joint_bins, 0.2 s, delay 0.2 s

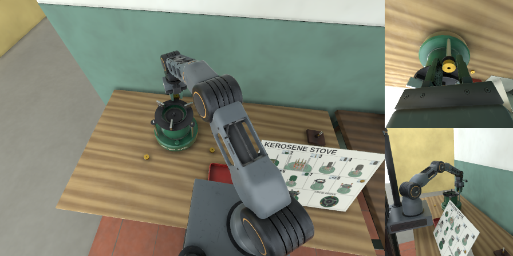R joints -35 61 56 0 64 8, 559 345 190, 0 -1 -100, 45 -89 1, 32. Torso joints 587. Base. Head 9 58. Camera 8 178 820, 52 8 -85, 16 -99 0

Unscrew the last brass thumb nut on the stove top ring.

128 127 130 127 126 219 87 128 128 128 128 128 128
